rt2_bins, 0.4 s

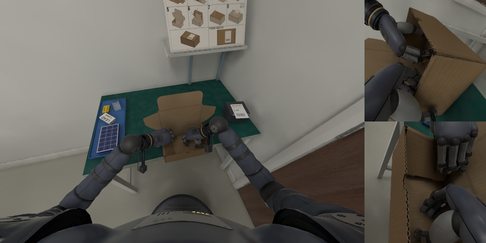R 430 -53 769, -2 -5 -100, 31 95 -6, 30, tips 14 24 125, 21 70 125, 4 70 125, -12 70 122, -28 72 109. L 446 92 798, 54 5 -84, -20 98 -7, 37, tips 15 -22 124, 21 -77 125, 4 -71 125, -13 -70 122, -28 -90 109. Base. Head 0 52. Camera 124 0 1368, 62 0 -79, 0 -100 0

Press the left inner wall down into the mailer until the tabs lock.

0 128 128 128 128 128 128 167 128 128 128 128 128 128 128 128 128 128 128 128 128 128 128 128 131 124 133 126 131 185 128 124 128 128 131 128 128 131 128 128 132 128 128 128 128 128 128 128 128 128
